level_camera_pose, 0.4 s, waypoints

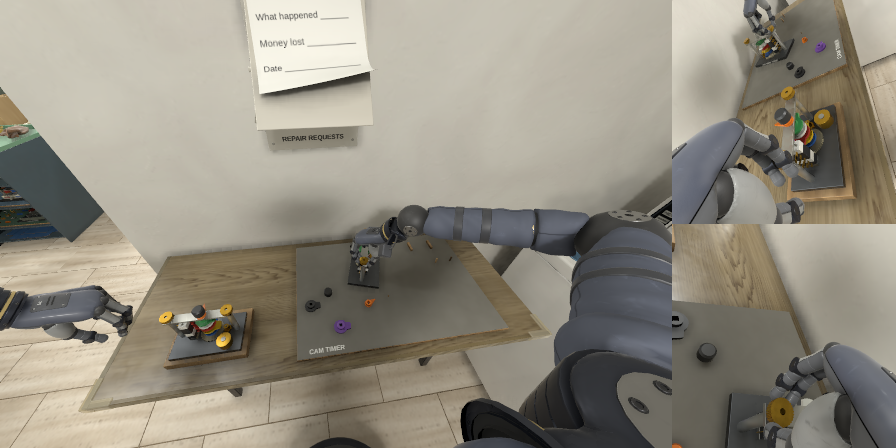R 86 524 446, 1 100 0, -81 1 58, 21, tips 15 29 124, 24 64 125, 6 66 125, -10 43 56, -22 42 51. L -459 466 205, 6 100 3, -85 7 -53, 18, tips 15 -30 124, 24 -63 126, 6 -63 125, -10 -40 66, -21 -39 60. Base. Camera 1510, 0 65 76, 100 0 0
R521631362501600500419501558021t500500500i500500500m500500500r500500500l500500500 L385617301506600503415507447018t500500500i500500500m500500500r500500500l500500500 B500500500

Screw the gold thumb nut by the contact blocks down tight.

R521631362500600499466501594006t501508498i499494498m500496498l501499500 L385616301506600503415507447018m500499500
